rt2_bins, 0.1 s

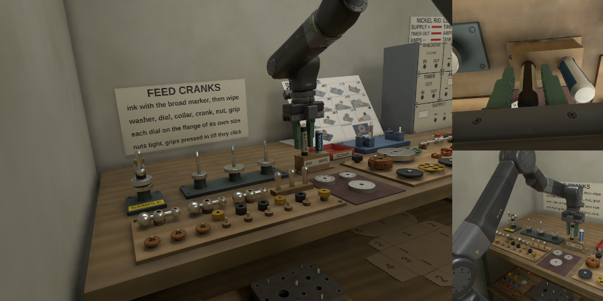R 702 -65 943, 0 0 -100, 3 -100 0, 32. Camera 19 415 1129, 92 -32 -22, -35 -93 -8

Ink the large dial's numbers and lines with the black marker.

0 128 128 128 128 128 128 234
